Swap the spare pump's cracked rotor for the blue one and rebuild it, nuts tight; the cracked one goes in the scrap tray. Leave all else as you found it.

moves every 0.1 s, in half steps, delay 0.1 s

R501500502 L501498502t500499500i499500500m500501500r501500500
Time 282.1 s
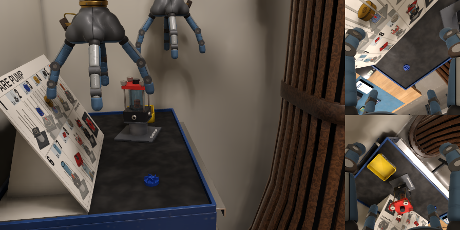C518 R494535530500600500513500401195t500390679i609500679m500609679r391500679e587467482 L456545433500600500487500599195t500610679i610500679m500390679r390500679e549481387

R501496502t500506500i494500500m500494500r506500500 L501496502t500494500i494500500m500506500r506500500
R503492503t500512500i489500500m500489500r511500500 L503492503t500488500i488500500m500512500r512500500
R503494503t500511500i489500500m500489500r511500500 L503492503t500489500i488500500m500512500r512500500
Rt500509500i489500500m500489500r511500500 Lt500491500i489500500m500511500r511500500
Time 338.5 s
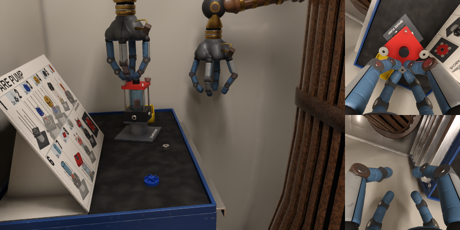C518 R532572542500600500405500533066t500457679i542500679m500542679r458500679e632472539 L463551504500600500499500400013t500517678i517500679m499484679r484500678e494452409

L504498499500398500500
L502498499500398500500e528530503
L504498499499398502500
L504498499499398502500
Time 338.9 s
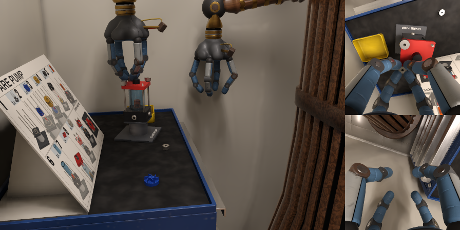C518 R532572542500600500405500533066t500457679i542500679m500542679r458500679e632472539 L463551504501600500570500428013t500517678i517500679m499484679r484500678e500459409

L504498499500398500500e531528508
L502498499500396500500
L502498499499394502500e530528512
L504498499499394502500
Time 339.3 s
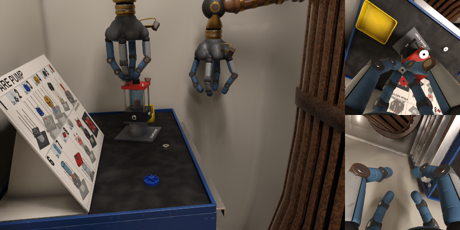C518 R532572542500600500405500533066t500457679i542500679m500542679r458500679e632472539 L463551504501600500600499500013t500517678i516500679m499483679r483500679e507466411

L504498499500394500500e531524515
L502498499500394500500
L502498499499394502500t500491495i486500492r513499492
L504498499499394502500t500495498i493500497m500507497r506499497e529520514
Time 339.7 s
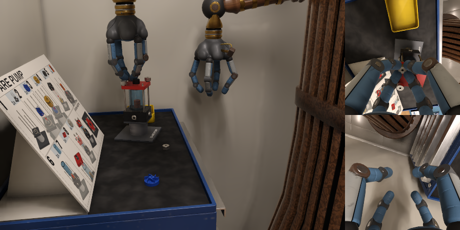C518 R532572542500600500405500533066t500457679i542500679m500542679r458500679e632472539 L463551504501600500569499572013t500516678i516500679m499483679r483500679e514472414

L504498499499396502500t500500499i500499500m500499500r501500500
L502496499499430502500t500501500i501500500r499500500
L502492499500510500500t500501500i501500500m500499500r499500500
L502490499502576501500t500502500i501500499m500499499r498500499e475484485
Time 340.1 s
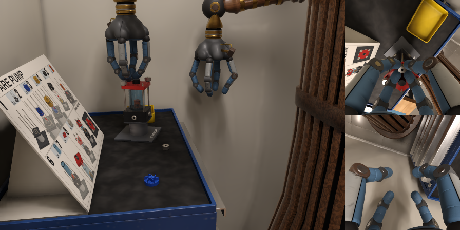C518 R532572543500600500405500533066t500457679i542500679m500542679r458500679e632472539 L463550504500600500518500598017t500518679i519500680m499481679r482500679e520475417

L502490499502602501500t500503500i502500499m500498499r497500500e466476480
L503492497500608500500t500505500i505500499m500495499r495500500e463476482
L502494499500608500500i505500500e465474484
L502496499500606500500
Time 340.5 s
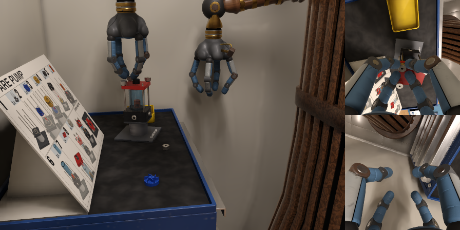C518 R532572542500600500405500533066t500457679i542500679m500542679r458500679e632472539 L463549504500600500581500558023t500522679i521500678m499479678r479500679e514472413

L502496499500606500500e464470486
L501498496500606500500r499500500
L501498496501606498500m501500500
L503498497501604498500e463466492
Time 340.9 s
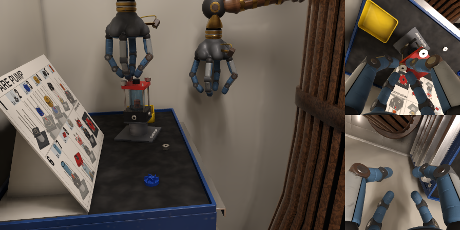C518 R532572543500600500405500533066t500457679i542500679m500542679r458500679e632472539 L463549504499600500598501481027t500523679i524500679m499476678r477500679e507466410

L502498499500602500500
L502498499500602500500
L502498499501602498500e468464497
L502496499500600500500
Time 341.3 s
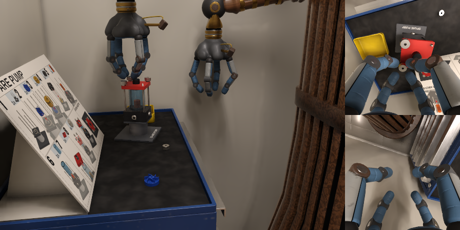C518 R532572542500600500405500533066t500457679i542500679m500542679r458500679e632472539 L463549504500600500556500417027t500523679i524500679m500476678r476500679e500459408

L502496499500600500500
L503498497501602498500e470464502
L503498497500602500500
L502498499500602500500
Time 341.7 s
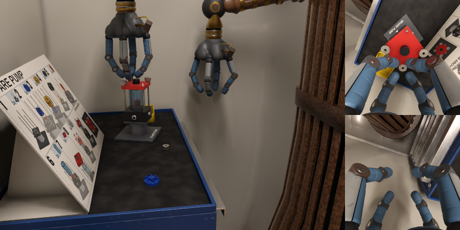C518 R532572542500600500405500533066t500457679i542500679m500542679r458500679e632472539 L463549504500600500482500402027t500523679i524500679m500476678r476500679e493451408

L502498499500602500500e475464508
L503498497500602500500
L503498497500600500500
L502498499501598498500e481468509
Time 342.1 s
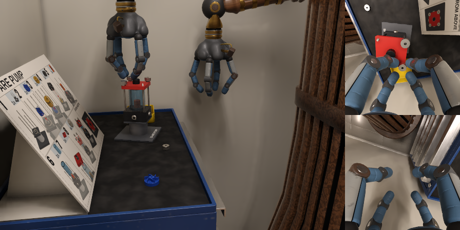C518 R532572542500600500405500533066t500457679i542500679m500542679r458500679e632472539 L463549504500600500418500443027t500523679i524500679m500476678r476500679e488444409

L501498498500598500500
L502500499500598500500
L504504499500596500500t500497500i497500500m500502500r503500500e487474511
L503506497500596500500t500496500i495500500m500504500r505500500
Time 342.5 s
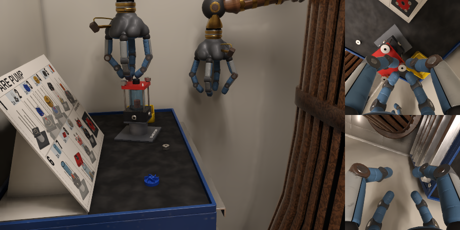C518 R532572542500600500405500533066t500457679i542500679m500542679r458500679e632472539 L463549504500600500401500514027t500523679i524500679m500476678r476500679e484437411

L503506497500596500500t500495500
L502504499502568501500t500495500i495500500m500504500r505500500e494486509
L502500499502528501500t500495500i495500500m500504500r505500500
Lt500501500i494500500m500504501r505500500
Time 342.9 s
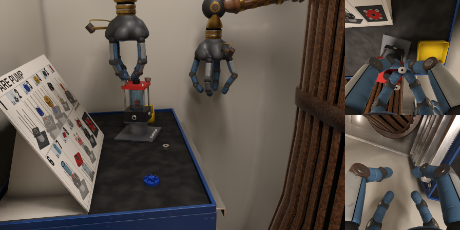C518 R532572543500600500405500533066t500457679i542500679m500542679r458500679e632472539 L463551504500600500425500566018t500518679i519500679m500480679r481500679e482433413

Lt500498499i496500498m500503499r504500498
Lt500494496i490500494m500508495r509500494
L502500499500470500500t500490494i487500491m500511492r513500491
L502500499500430500500t500492496i489500494m500508495r510500494
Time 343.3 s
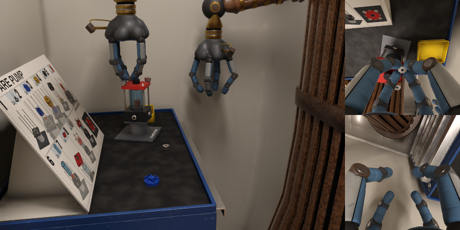C518 R532572542500600500405500533066t500457679i542500679m500542679r458500679e632472539 L463551504500600500423500564016t500517679i518500679m500482678r483500679e482433413

L505498497500408500500i488499493m500509495r511500494e510520492
L505496497500402500500t500492496i487498493m499511494r512501494
L505498497500402500500t500491495i485498492m499512493r513502493
L505498497500402500500e516528494
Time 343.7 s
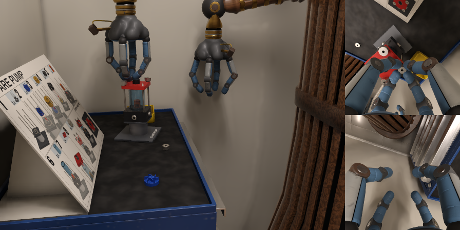C518 R532572543500600500405500533066t500457679i542500679m500542679r458500679e632472539 L463551504500600500400500501014t500516678i517501679m501482678r483499678e484437411

L504498499500402500500i485497492m498512494
L504496499500402500500i486497492
L504496499500402500500e518528496
L504498499500402500500
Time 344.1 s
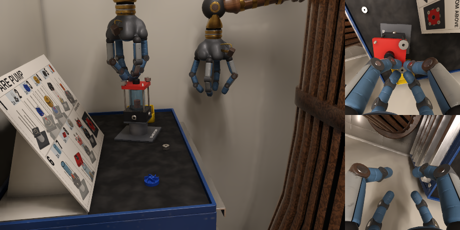C518 R532572542500600500405500533066t500457679i542500679m500542679r458500679e632472539 L463551504500600500426500433014t500516678i517502678m501483678r483499678e488444409

L504498499500400500500
L504496499500398500500e523532498
L504498499500398500500i486496492r513503492
L504498499499398502500
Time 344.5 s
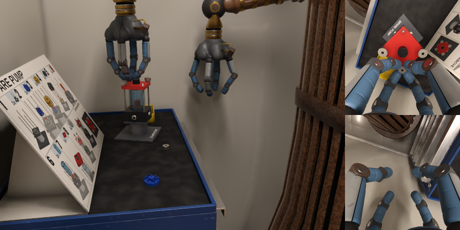C518 R532572542500600500405500533066t500457679i542500679m500542679r458500679e632472539 L463551504501600500494500400014t500516678i517501678m500483678r483499678e493451409

L504496499499398502500e527530501
L502496499502398501500
L502498501502398501500
L502496499500398500500e528528510
